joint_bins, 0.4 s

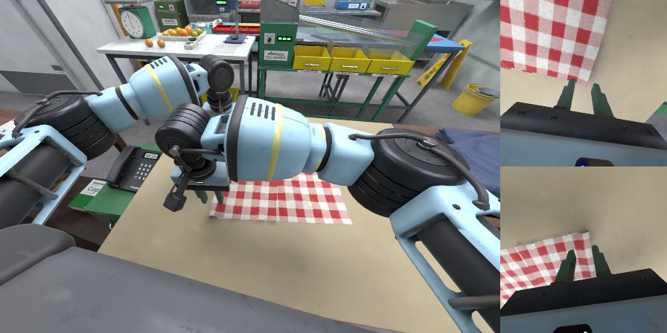R joints 118 -13 -87 82 -94 94 -94, 393 157 66, 0 -2 -100, -17 99 -2, 31. L joints 116 29 -81 73 84 -94 52, 621 194 67, 0 -2 -100, -15 99 -2, 31. Torso joints 346. Base. Camera 209 18 442, 63 14 -76, 22 -98 0

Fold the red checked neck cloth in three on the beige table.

121 120 118 117 123 123 123 70 118 134 129 129 124 139 125 69 128 128 128 128
